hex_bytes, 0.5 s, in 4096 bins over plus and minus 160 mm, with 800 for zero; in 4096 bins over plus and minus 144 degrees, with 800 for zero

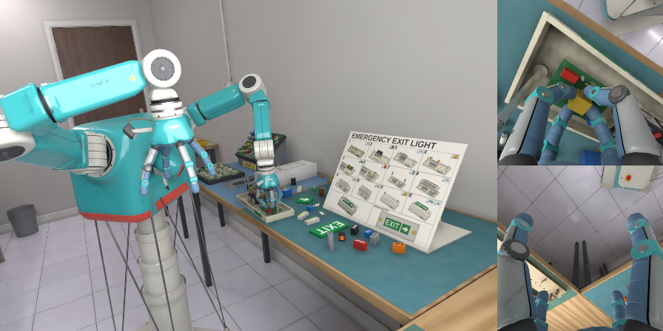R -159 175 635, 1 100 1, 83 -1 56, 126, tips 0 -73 123, 72 0 123, 0 72 123, -72 0 123. L 30 453 1160, 1 100 3, -98 1 -22, 21, tips 0 15 123, 14 0 123, 0 -19 123, -16 0 123. Base. Camera 486, -3 25 97, 99 11 0

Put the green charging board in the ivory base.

8008008008008008000008008008008008008008008008008008008007FD802824800800800F338007DA7EA7CD8007DA80082D7DA8348007D9800800800
